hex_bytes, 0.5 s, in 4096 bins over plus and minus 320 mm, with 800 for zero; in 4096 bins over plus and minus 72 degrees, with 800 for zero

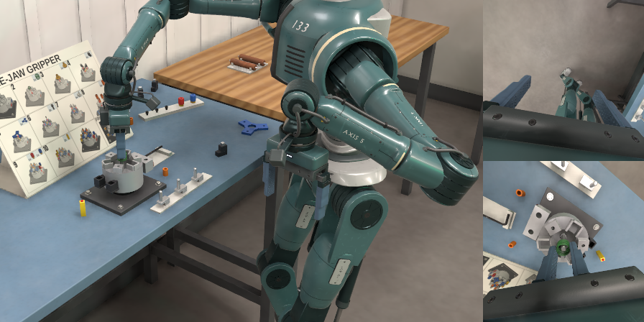R -274 822 1526, -1 100 0, 17 0 -99, 23. L 118 707 1129, 1 100 1, -75 0 66, 110. Base. Camera 945, 1 48 88, 100 -3 0

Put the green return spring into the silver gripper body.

7FE7FD851800800800D31800800800800800800000800800800
